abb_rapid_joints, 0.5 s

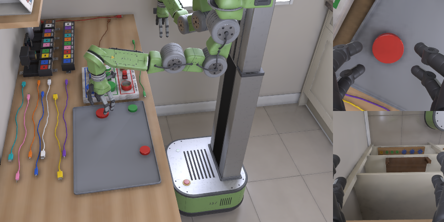R joints 73 -30 76 64 126 141 -37, 188 -542 -4, 0 0 -100, 0 100 0, 126, tips 18 -74 147, 18 74 147, -18 74 147, -18 -74 147. L joints -2 7 80 15 46 -128 -5, 575 179 56, -1 0 -100, -60 80 0, 70, tips 19 42 147, 18 -43 147, -18 -43 146, -18 43 146. Torso joints 713. Base. Camera 551 1483 1157, -15 -74 -66, -98 17 3
T_ROB_R: MoveAbsJ [72.9,-30.1,75.6,63.9,125.5,140.8,-37.4], vmax, fine, tool0;
T_ROB_R: g_MoveTo 126.1;
T_ROB_R: Set_thumb [18.4,-73.8,146.7];
T_ROB_R: Set_index [18.4,73.7,146.7];
T_ROB_R: Set_middle [-18.4,73.7,146.7];
T_ROB_R: Set_ring [-18.4,-73.7,146.7];
T_ROB_L: MoveAbsJ [-1.9,6.9,80.4,14.6,46.2,-128.3,-5.4], vmax, fine, tool0;
T_ROB_L: g_MoveTo 69.5;
T_ROB_L: Set_thumb [18.7,42.4,146.9];
T_ROB_L: Set_index [18.4,-43.1,146.9];
T_ROB_L: Set_middle [-18.4,-43.1,146.2];
T_ROB_L: Set_ring [-18.4,43.0,146.3];
Set_torso [712.7];
Set_base [0.0,0.0,0.0];

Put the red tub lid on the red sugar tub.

T_ROB_L: MoveAbsJ [-2.1,6.4,79.9,15.2,44.7,-126.8,-4.3], vmax, fine, tool0;
T_ROB_L: g_MoveTo 69.9;
T_ROB_L: Set_thumb [18.6,42.4,147.0];
T_ROB_L: Set_index [18.4,-43.0,147.0];
T_ROB_L: Set_middle [-18.4,-44.0,146.1];
T_ROB_L: Set_ring [-18.4,43.8,146.2];
Set_base [0.0,0.1,0.0];
